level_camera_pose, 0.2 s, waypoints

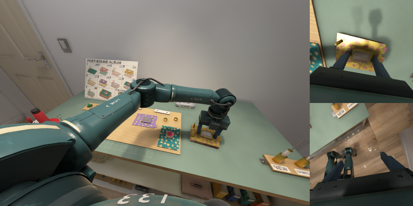R 459 202 -29, 0 100 0, 87 0 -49, 110. L 256 423 324, -1 100 0, 94 1 -33, 68. Base. Head 29 36. Camera 453, 0 59 81, 100 0 0
R615550243500600500587500451110 L564606331499600500594501467068 B500500500 E500500

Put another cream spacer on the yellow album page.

L564603331499600500594501467068
